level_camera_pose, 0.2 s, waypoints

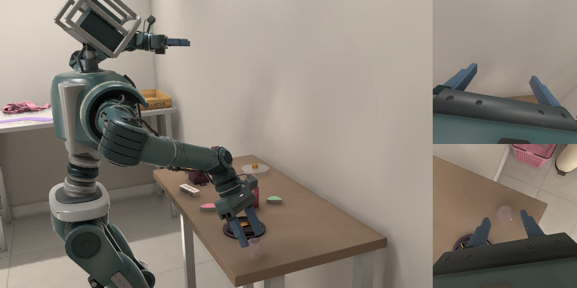R 66 542 1010, 37 90 -23, -54 0 -84, 63. L -118 94 1686, 100 7 -2, -1 -11 -99, 110. Base. Camera 595, -1 28 96, 100 4 0
R516636503537590477446500416063 L470524672600507498499489401110 B500500500

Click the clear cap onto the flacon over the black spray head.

R518640501537590477446500416051
